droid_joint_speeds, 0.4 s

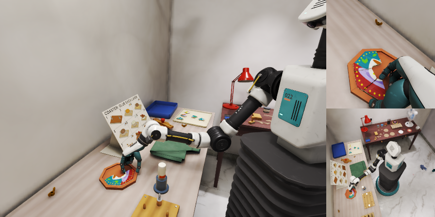R joints 29 6 77 16 -66 8, 607 -237 29, 3 26 -97, 100 -9 0, 30, tips 15 15 125, 15 77 126, 6 44 64, -10 41 58, -21 41 52. Torso joints 351. Base. Camera 591 458 588, -17 -93 -34, -98 17 4

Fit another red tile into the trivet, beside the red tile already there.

[-0.04, 0.01, 0.06, 0.01, -0.02, 0.01, 0.68, 0.000, 0.000, 0.000, 0.000, 0.003, 0.000, 0.000, -0.001, 0.016, 0.001, -0.002, 0.014, 0.000, -0.004, 0.009, 0.000, 0.000, 0.000, 0.000]
